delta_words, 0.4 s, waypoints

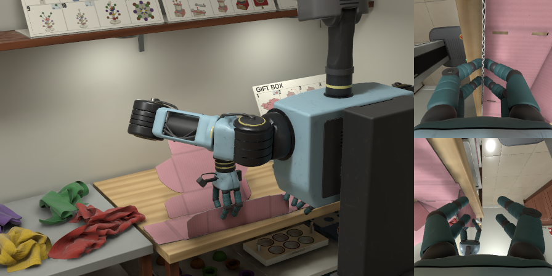R 246 774 1642, -60 74 -30, 45 0 -89, 48, tips 19 -32 131, 19 32 131, -19 32 131, -19 -32 131. L 35 776 1594, 2 100 -5, -44 5 89, 0, tips 19 5 130, 19 -7 130, -19 -7 130, -19 5 130. Base. Camera 827, -1 32 95, 100 3 0

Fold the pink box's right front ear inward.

R left 10 down 2 away 7 tipnear 1 tipleft 3 open 1t500500500i500500500m500500500r500500499 L down 4 away 1 tipaway 0t500476484i500537470m500537472r500467474 B500500500
